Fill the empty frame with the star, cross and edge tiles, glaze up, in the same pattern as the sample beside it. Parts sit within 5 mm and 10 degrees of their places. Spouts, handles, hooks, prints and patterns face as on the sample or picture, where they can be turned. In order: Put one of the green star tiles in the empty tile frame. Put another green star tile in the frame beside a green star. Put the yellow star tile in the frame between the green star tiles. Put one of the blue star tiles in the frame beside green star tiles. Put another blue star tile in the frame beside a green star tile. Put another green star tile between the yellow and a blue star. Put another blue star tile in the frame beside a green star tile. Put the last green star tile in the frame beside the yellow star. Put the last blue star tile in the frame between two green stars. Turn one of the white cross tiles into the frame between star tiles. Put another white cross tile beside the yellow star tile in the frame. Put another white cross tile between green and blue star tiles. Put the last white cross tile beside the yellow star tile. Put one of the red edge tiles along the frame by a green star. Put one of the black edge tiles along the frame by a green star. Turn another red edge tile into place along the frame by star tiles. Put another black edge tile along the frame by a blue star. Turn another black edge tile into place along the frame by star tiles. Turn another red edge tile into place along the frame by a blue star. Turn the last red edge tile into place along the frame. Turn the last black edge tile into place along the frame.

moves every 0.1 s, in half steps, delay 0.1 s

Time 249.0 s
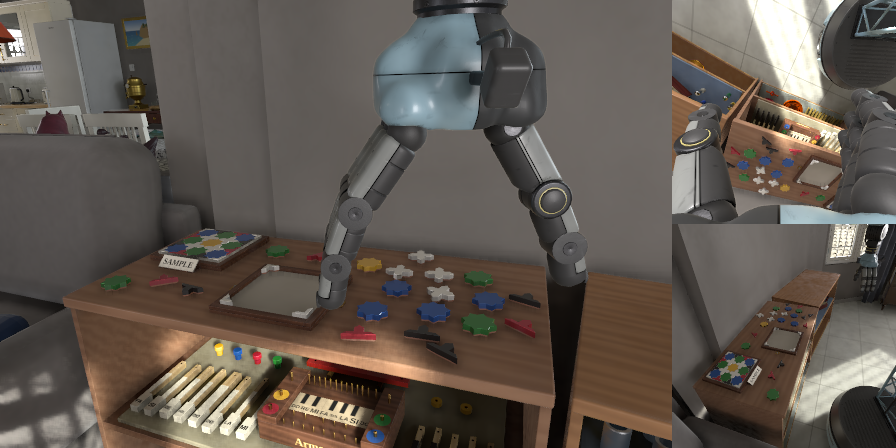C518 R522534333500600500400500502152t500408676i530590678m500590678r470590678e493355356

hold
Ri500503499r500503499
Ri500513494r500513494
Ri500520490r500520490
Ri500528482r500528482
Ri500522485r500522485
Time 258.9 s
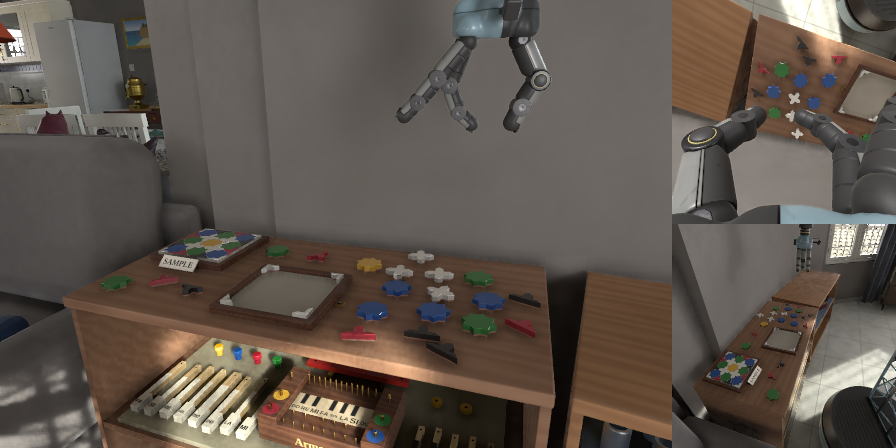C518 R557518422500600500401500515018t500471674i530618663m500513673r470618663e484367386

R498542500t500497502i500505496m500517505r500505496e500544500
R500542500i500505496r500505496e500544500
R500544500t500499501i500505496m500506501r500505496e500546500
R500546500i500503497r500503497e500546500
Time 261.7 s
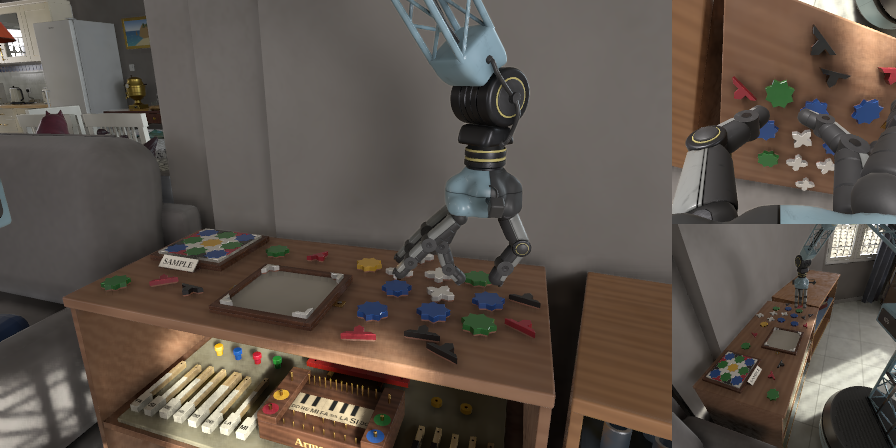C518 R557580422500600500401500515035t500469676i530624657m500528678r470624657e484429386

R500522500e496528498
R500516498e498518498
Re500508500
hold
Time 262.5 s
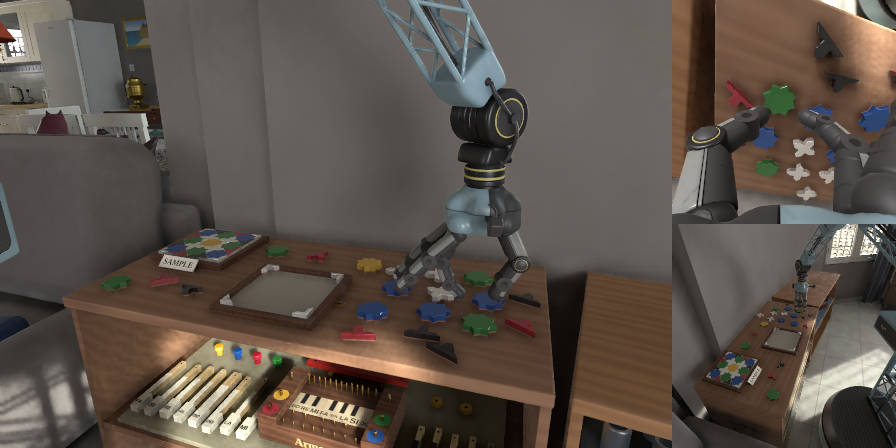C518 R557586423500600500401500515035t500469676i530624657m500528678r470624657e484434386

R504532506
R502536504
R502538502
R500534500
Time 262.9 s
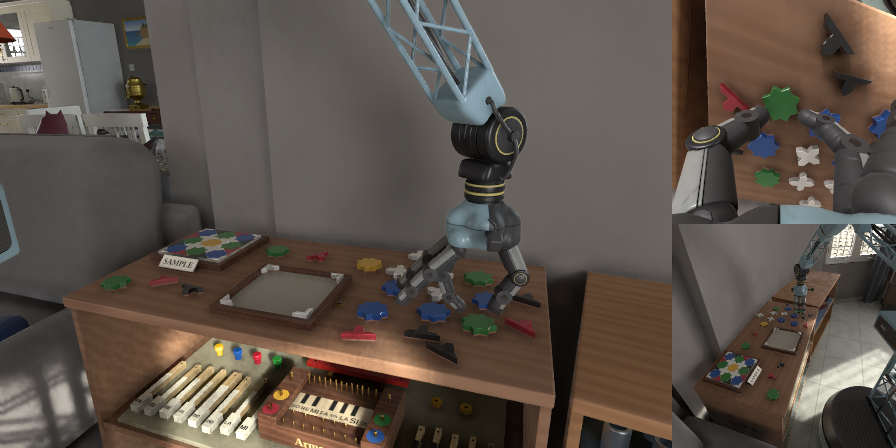C518 R558593423500600499401500516035t500469676i530624657m500528678r470624657e486440388

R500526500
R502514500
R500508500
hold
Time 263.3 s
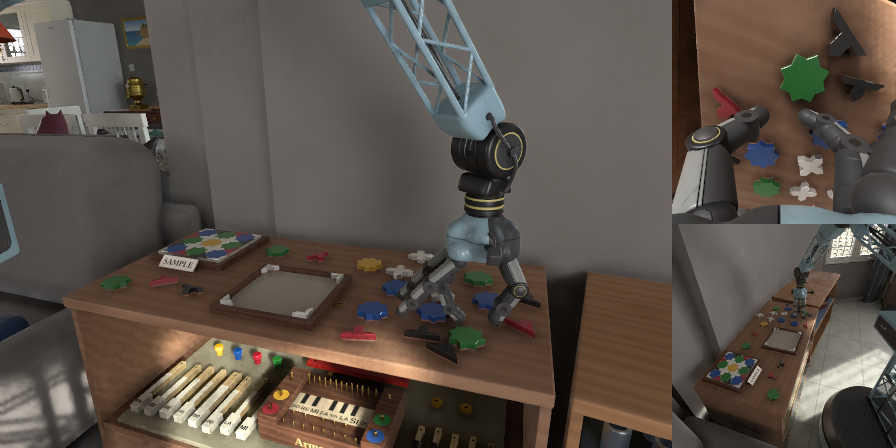C518 R558597423500600500401500516035t500469676i530624657m500528678r470624657e487443388

hold
hold
R500490500
R498480498
R493466490
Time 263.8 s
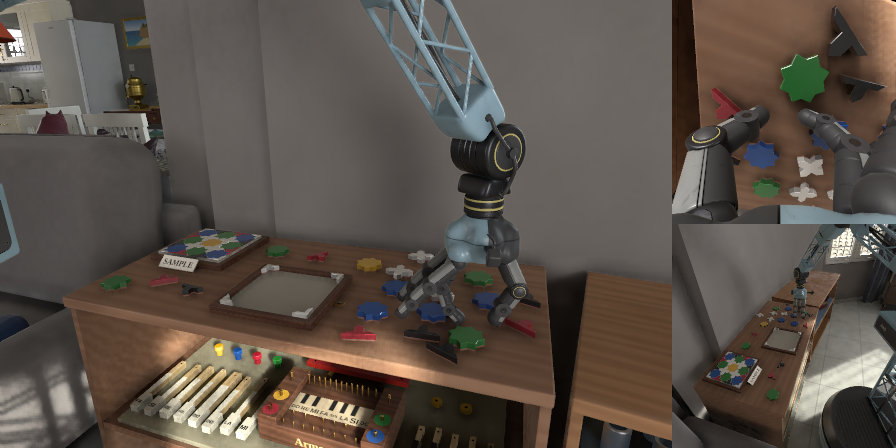C518 R558596424500600500401500516035t500469676i530624657m500528678r470624657e487441388

R485462481
R474466466
R463476454
R467486458500500500500
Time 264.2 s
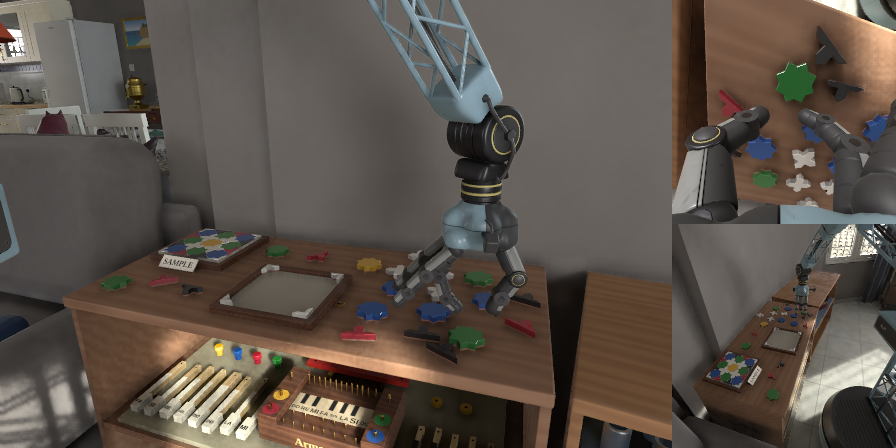C518 R553588417500600500401500516035t500469676i530624657m500528678r470624657e484432384

R478492471
R489498487
hold
hold
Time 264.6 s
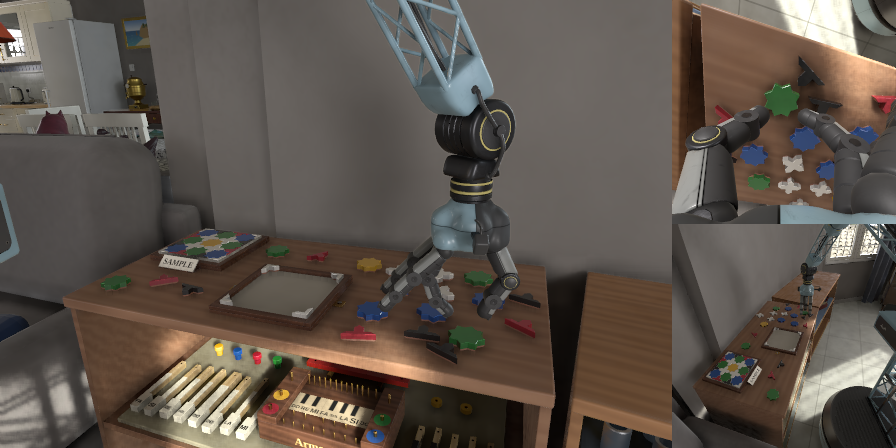C518 R550587413500600500401500516035t500469676i530624657m500528678r470624657e482429382

hold
R500512500
R500524500
R500534500
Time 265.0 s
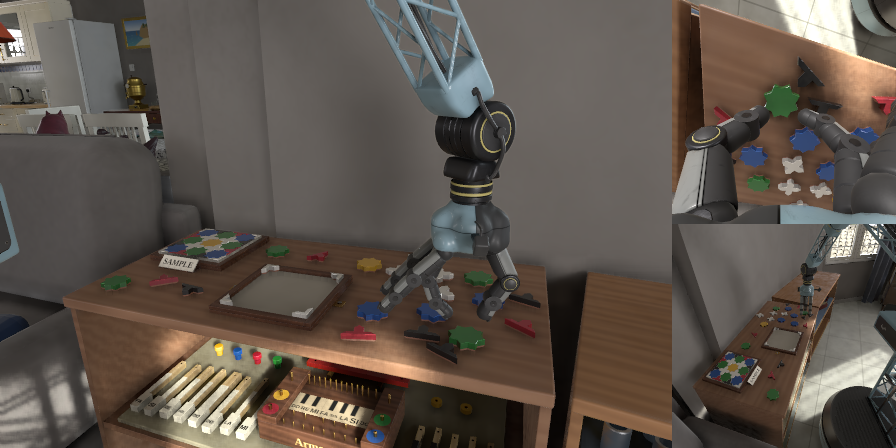C518 R550590413500600500401500516035t500469676i530624657m500528678r470624657e483431382

R500534500
R498530500
R500522500
R500512500
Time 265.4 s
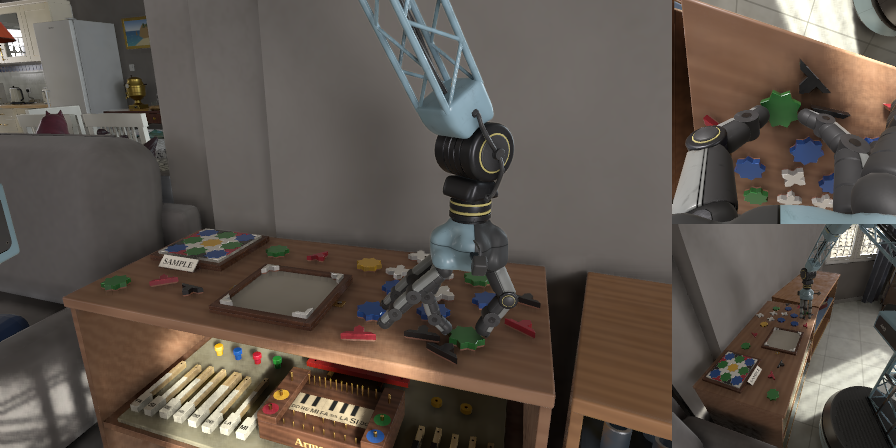C518 R550596413500600500401500516035t500469676i530624657m500528678r470624657e486435383

R500506500
hold
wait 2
R498500500t500502500m500497500
R498496498t500504500m500496500
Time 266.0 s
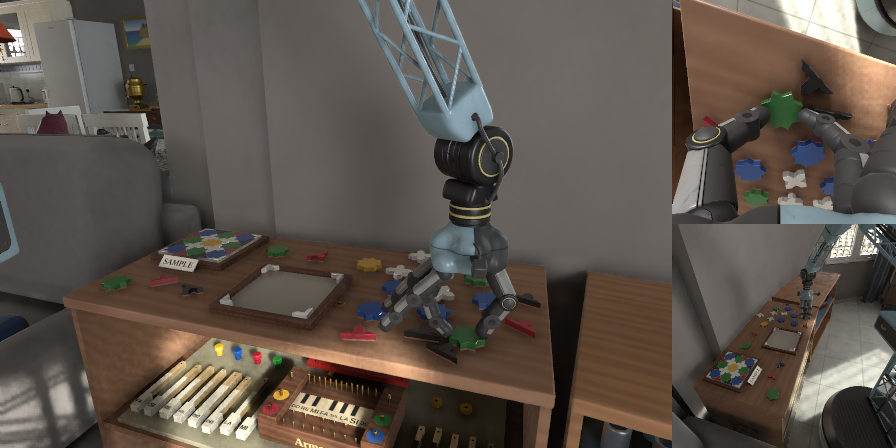C518 R550596413501600500401501516034t500470675i530624657m500528678r470624657e486435383

R498496498m500496500
Rt500504500m500496500
Rt500504500m500495500
Rt500504500m500499500
Rt500500501m500498499
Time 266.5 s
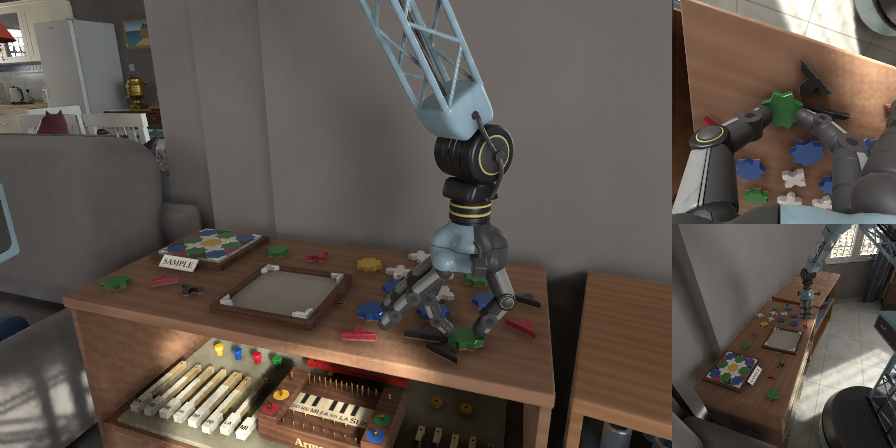C518 R550595413500600500401500516027t500475676i530624657m500525679r470624657e485435383

Rt500503499i500498502m500493498r500498502
Rt500506498i500493506m500488496r500493506
R500490500t500508497m500485495
R498476502i500492506m500486495r500492506
R486460505i500492506r500492506
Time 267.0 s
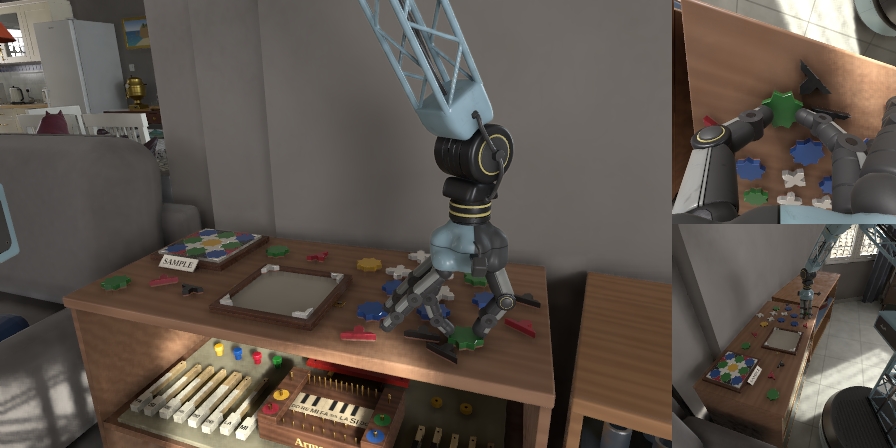C518 R550594413500600500401500516027t500474676i530619662m500524678r470619662e485433382

R469454512500498500500i500492506r500492506
R443462520500496500500i500492505r500492505e461454515
R422472529500494500500i500492505r500492505e455454523
R402486535500494500500i500492505r500492505e452458529
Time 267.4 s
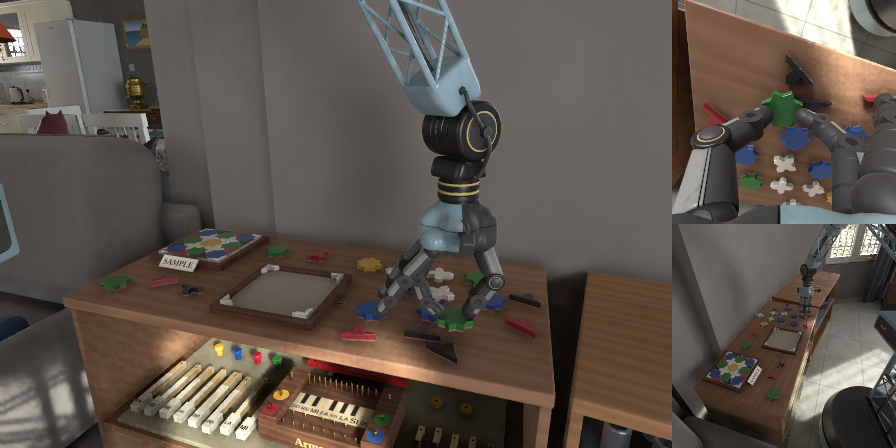C518 R541587416500600500401500514027t500474676i530609669m500524678r470609669e477424385

R392494537500494502500i500492505r500492505e452464533
R386500540498492502500i500492505r500492505e450468535
R387498542498492502500e450470537
R385500542500492502500e448472538
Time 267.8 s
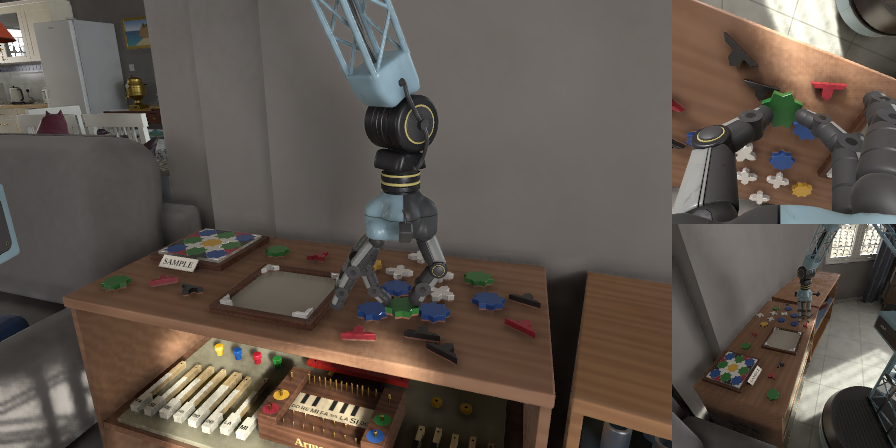C518 R516585425500600500400500508027t500474676i530599675m500524678r470599675e467417392

R386498540500492500500e446474538
R386500540500492500500i500500499r500500499e446478538
R387498542500492502500e445478540
R386502540500492502500e445484542
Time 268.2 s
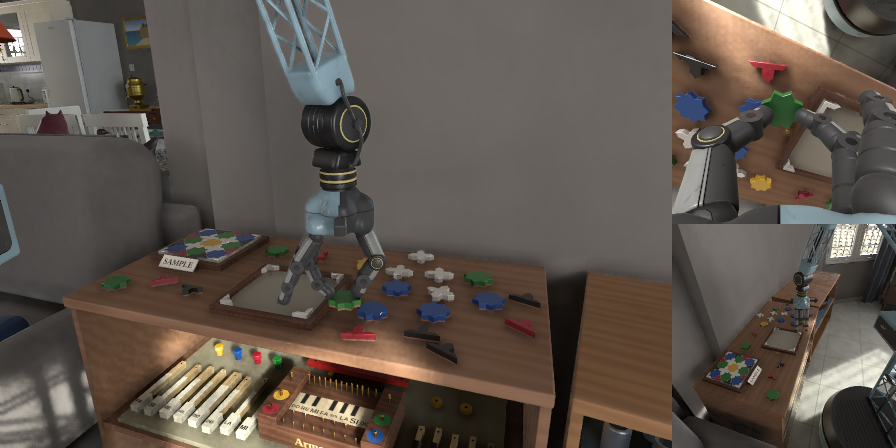C518 R496585433501600500400501503027t500474676i530598675m500524678r470598675e455412400

R388504539500494502500i500497501r500497501
R396506537500494502500
R408508532500494502500
R433510524500494500500
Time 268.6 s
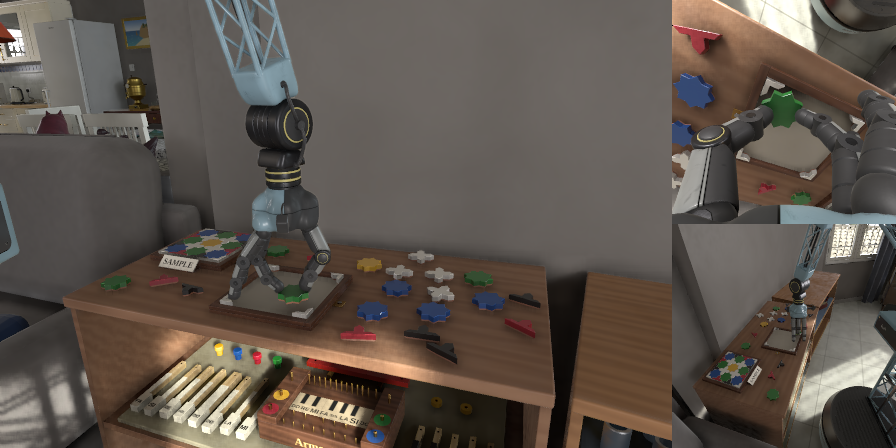C518 R474586441500600500400500498027t500474676i530596676m500524678r470596676e444410409

R455508515
R478504507
R494502500500500502500
hold
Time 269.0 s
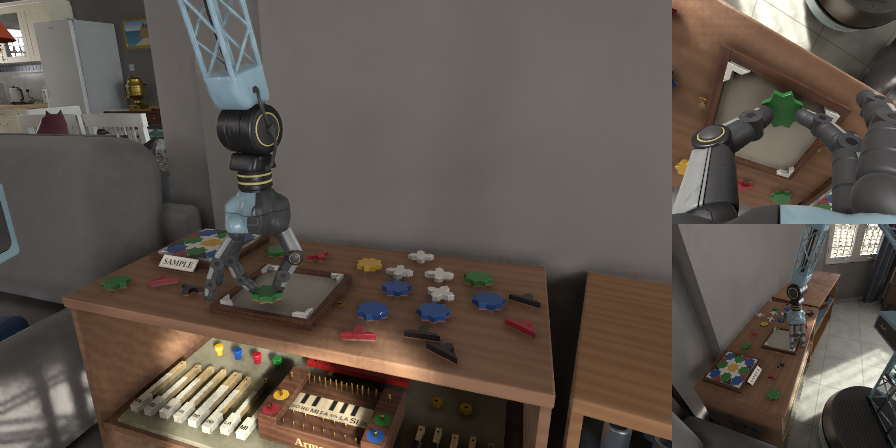C518 R465588444500600500400500497027t500474676i530595676m500524678r470595676e441410412

hold
R500498502
R500500504
R503504508500502502500
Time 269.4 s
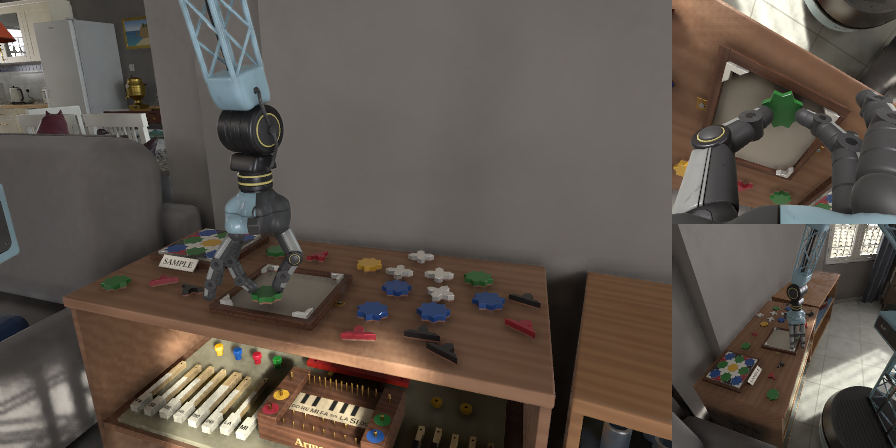C518 R466588444500600500400500496027t500474676i530595676m500524678r470595676e442410411

R505506510
R505506508500502502500
R502508504
R500510500
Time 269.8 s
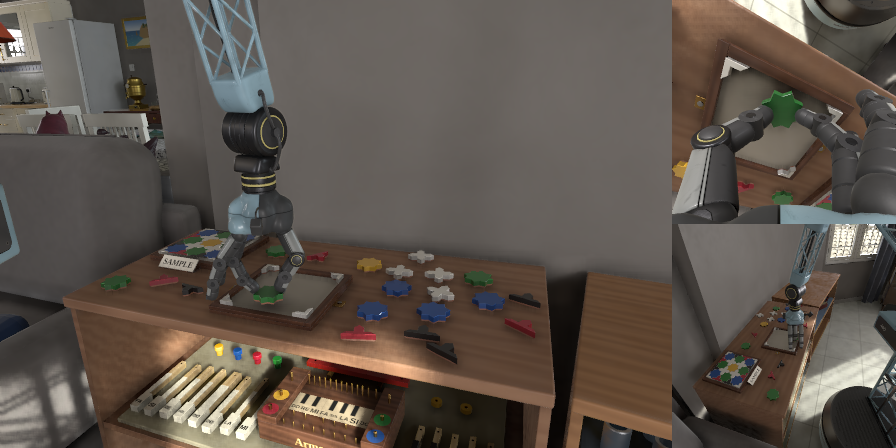C518 R466589445498600500400498498027t500474676i530595676m500524678r470595676e444412412

R500510500
R500510500
R500510500
R500510500
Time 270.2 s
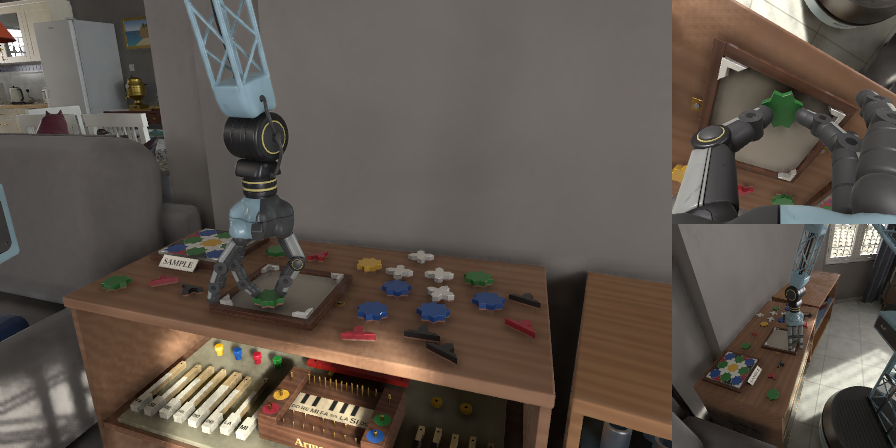C518 R466592445498600500400498498027t500474676i530595676m500524678r470595676e445414413

R500510500
R500508500
hold
hold
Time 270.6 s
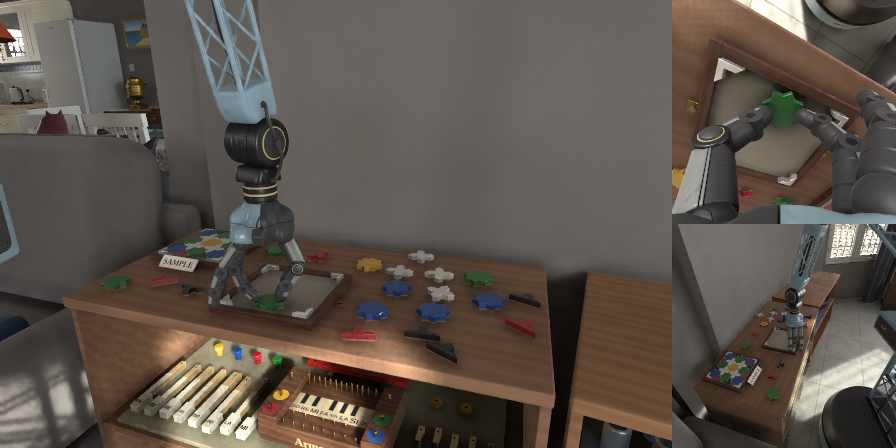C518 R466593445498600500400498498027t500474676i530595676m500525678r470595676e445415414

R500500500t500507498i500502499m500487496r500502499
R500498500t500503499i500513494m500492498r500513494
Rt500499500i500523487m500499499r500523487
R500496500t500497500i500527482m500502500r500527482
R500492500t500497500i500518486r500518486
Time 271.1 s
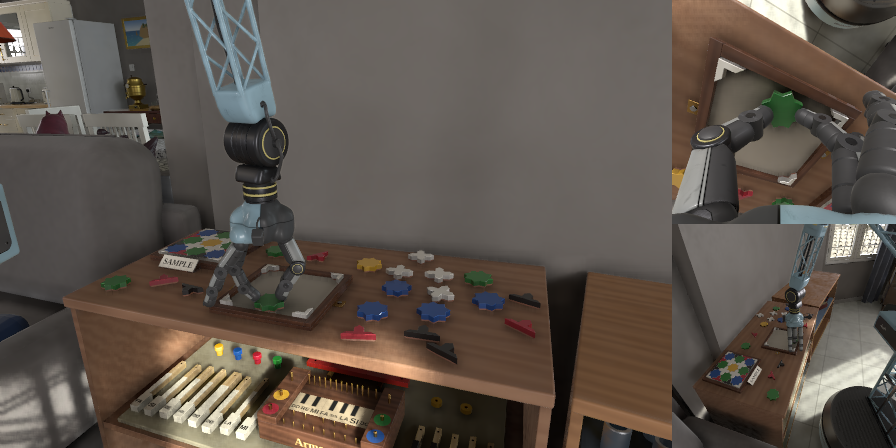C518 R466593445498600500400498498027t500474676i530611668m500524678r470611668e445415414

R498484500i500507494r500507494
R484474503i500503497r500503497
R467464510500500498500t500499500i500502498m500502500r500502498
R439468520500502498500t500499500
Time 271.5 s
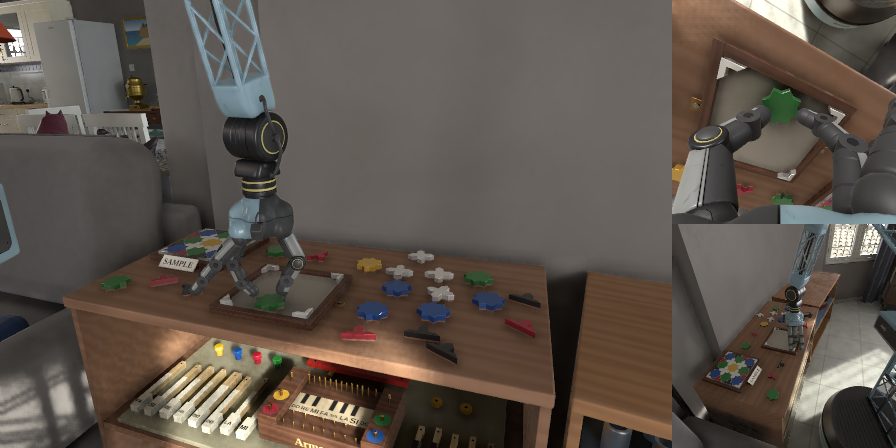C518 R464589446498600500400498498031t500471676i530623658m500526678r470623658e441411412

R416474528500502498500
R396486533e410482534
R384490538e404486538
R376496540500502500500e406492536
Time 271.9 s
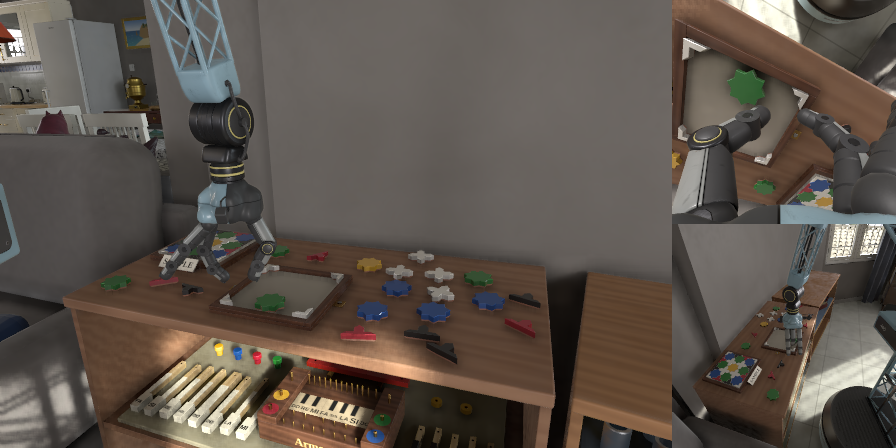C518 R446584452500600500400500499034t500470676i530625657m500528678r470625657e424406418

R378498540e410496532
R378500538500502500500e412500528
R378500538
R378500538
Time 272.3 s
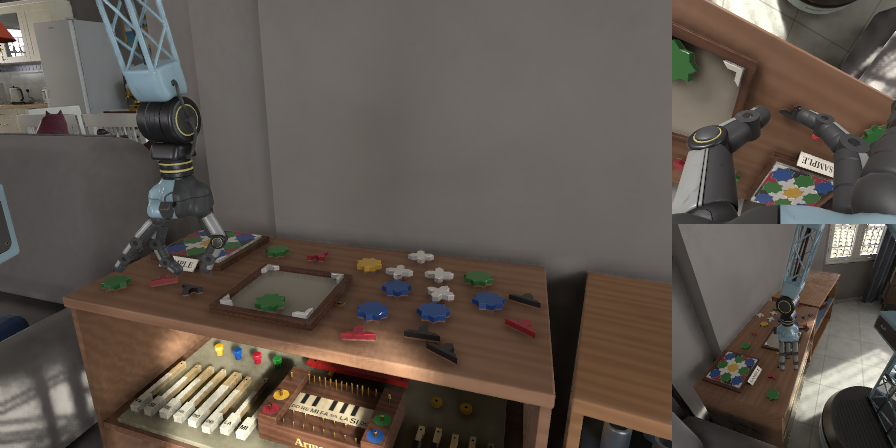C518 R421584460500600500400500500034t500470676i530625657m500528678r470625657e405406424

R378500540500502502500
R378502540
R382504540
R390506535500500500500e413514514
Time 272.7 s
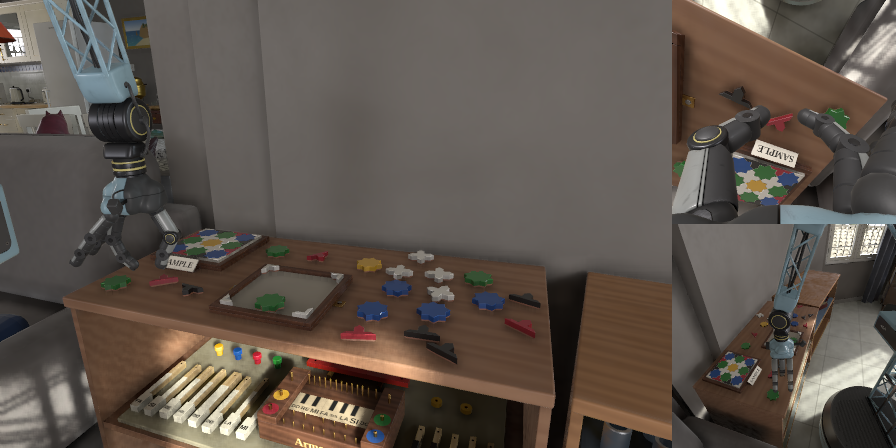C518 R396584469500600500400500502034t500470676i530625657m500528678r470625657e386407428

R404508530500502500500e421516513
R427510521e445514510
R455508515e470512508
R478506507e488506505
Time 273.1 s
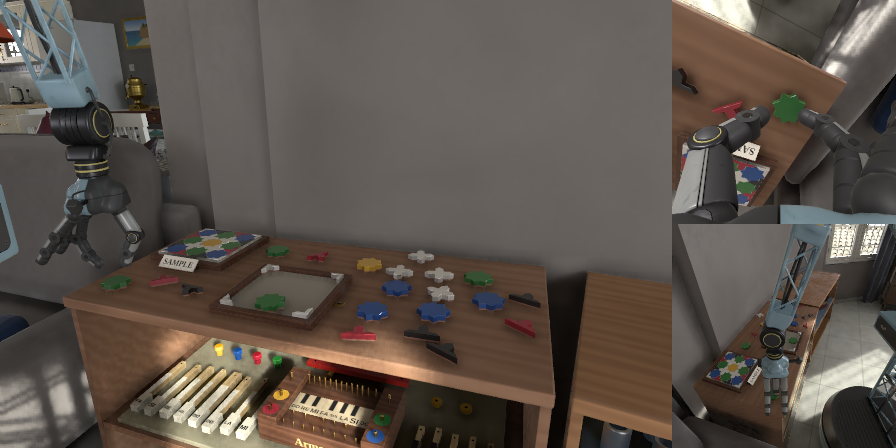C518 R378586475501600500400501503034t500470676i530625657m500528678r470625657e373410430

Re500502502
hold
hold
hold
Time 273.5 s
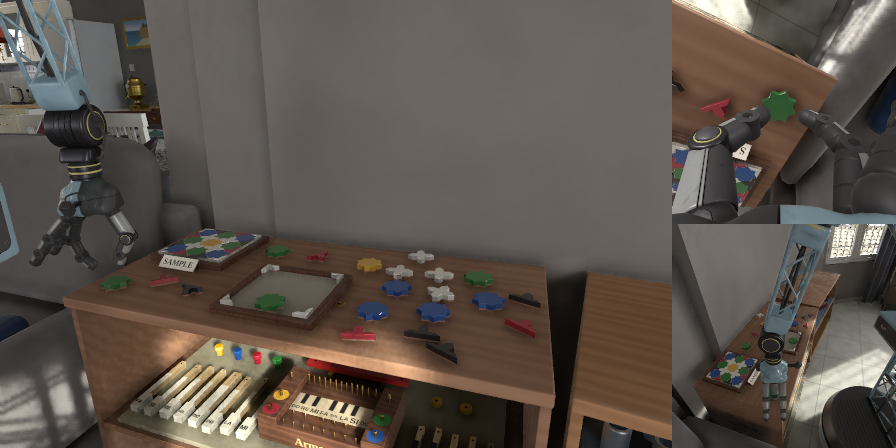C518 R377587475500600500400500502034t500470676i530625657m500528678r470625657e373411431

R502504504500498500500
R503510508
R505518510500496500500
R505524510500496500500
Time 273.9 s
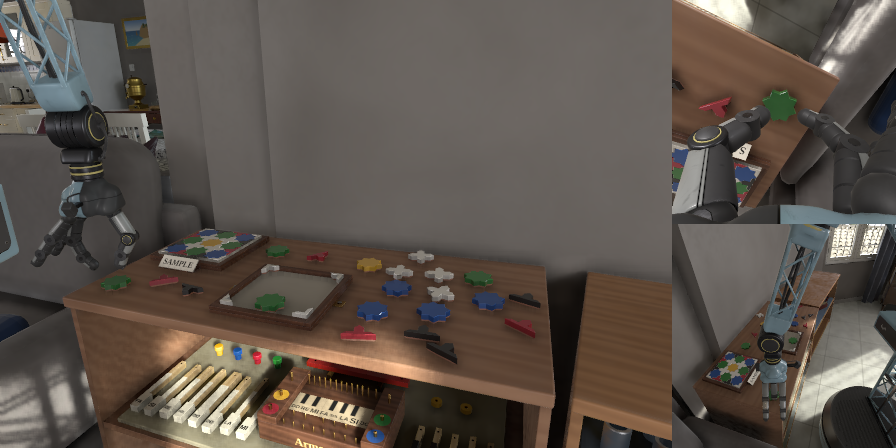C518 R377589477500600500400500501034t500470676i530625657m500528678r470625657e374412432

R505526510500496500500
R503526508
R500522504
R500520500t500502500m500498500
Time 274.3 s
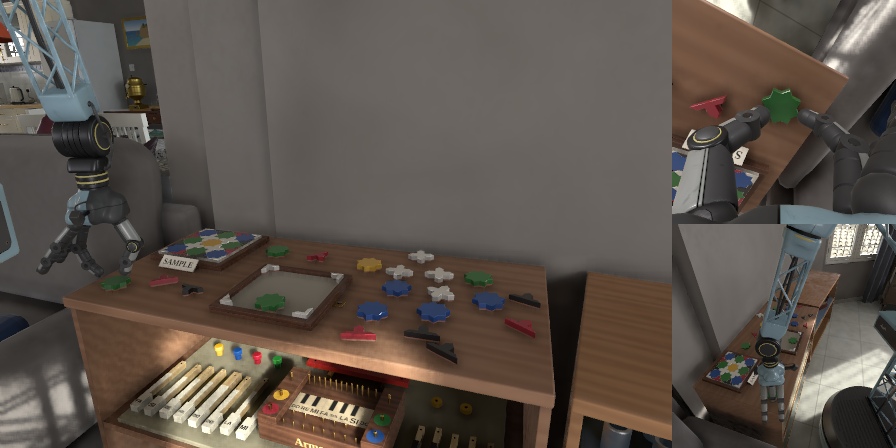C518 R378593478500600500400500499034t500470676i530625657m500528678r470625657e374417436

R502512500t500505500m500495500
R502506500m500495500
Rt500505500m500495500
Rt500505500m500494500
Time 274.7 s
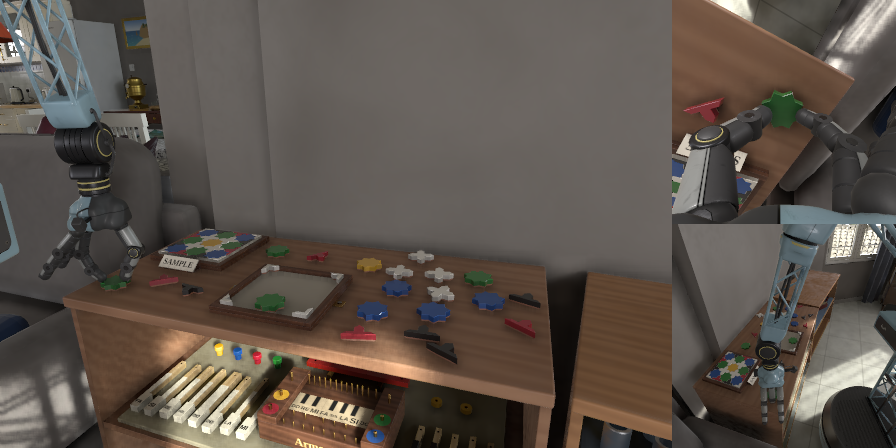C518 R378595478500600500400500499028t500474676i530625657m500525679r470625657e375418437

Rt500506500m500499500
Rm500499499
Rt500503500
R498500500t500504498i500499501m500491497r500499501
Rt500506497i500493506m500485496r500493506
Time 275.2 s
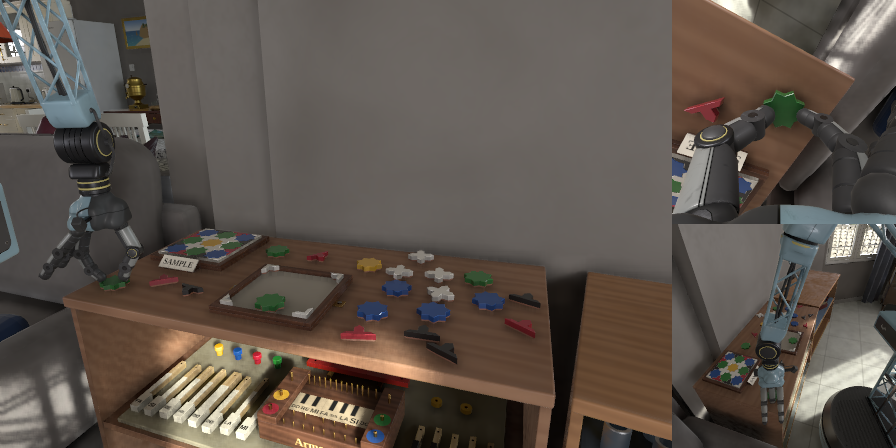C518 R378595478500600500400500499027t500476677i530625657m500526679r470625657e374418437

R500500500t500509496m500481494
Ri500492506r500492506
Ri500492506r500492506
Ri500492506r500492506
